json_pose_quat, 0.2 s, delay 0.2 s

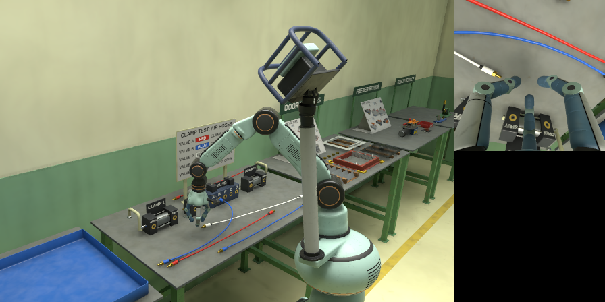R 424 294 88, 2 2 -100, 16 99 2, 33, tips 0 -25 146, 21 12 146, -21 12 147. Base. Camera -696 1291 932, 65 -68 -32, -72 -70 3
{"arm": {"position": [0.424, 0.294, 0.088], "rotation": [0.009, 0.083, 0.996, 0.009], "gripper": 0.033, "thumb": [0.000, -0.025, 0.146], "index": [0.021, 0.012, 0.146], "middle": [-0.021, 0.012, 0.147]}, "base": [0.000, 0.000, 0.000]}

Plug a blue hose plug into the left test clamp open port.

{"arm": {"position": [0.393, 0.389, 0.086], "rotation": [0.003, -0.037, 0.999, 0.008], "index": [0.021, 0.012, 0.147], "middle": [-0.021, 0.012, 0.146]}}
